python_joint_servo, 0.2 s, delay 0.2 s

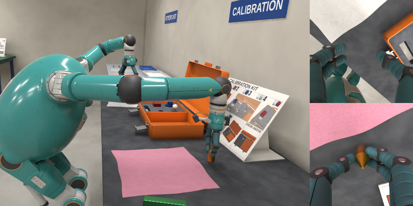R joints 111 79 -76 59 98 -92 -69, 614 -470 60, 1 0 -100, 26 96 1, 17, tips 0 -18 145, 12 15 147, -12 16 147. L joints 126 97 -64 126 -61 101 20, 382 267 181, 0 0 -100, 74 -68 0, 53, tips 0 36 145, 12 -34 147, -12 -34 146. Torso joints 340. Base. Camera 216 -1236 441, 21 94 -25, 98 -20 7
right.servo_j([1.930, 1.371, -1.325, 1.022, 1.714, -1.600, -1.204])
right.gripper.move(0.017)
right.move_thumb(0.000, -0.018, 0.145)
right.move_index(0.012, 0.015, 0.147)
right.move_middle(-0.012, 0.016, 0.147)
left.servo_j([2.195, 1.685, -1.120, 2.200, -1.064, 1.769, 0.350])
left.gripper.move(0.053)
left.move_thumb(0.000, 0.036, 0.145)
left.move_index(0.012, -0.034, 0.147)
left.move_middle(-0.012, -0.034, 0.146)
torso.move(0.340)
base.move(0.000, 0.000, 0.000)

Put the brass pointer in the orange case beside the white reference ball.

right.servo_j([2.052, 1.357, -1.284, 1.006, 1.684, -1.754, -1.171])
right.gripper.move(0.002)
right.move_thumb(0.000, -0.002, 0.139)
right.move_index(0.012, 0.005, 0.143)
right.move_middle(-0.012, 0.004, 0.142)
left.servo_j([2.195, 1.687, -1.120, 2.201, -1.064, 1.768, 0.350])
left.gripper.move(0.054)
left.move_index(0.012, -0.035, 0.147)
left.move_middle(-0.012, -0.035, 0.147)
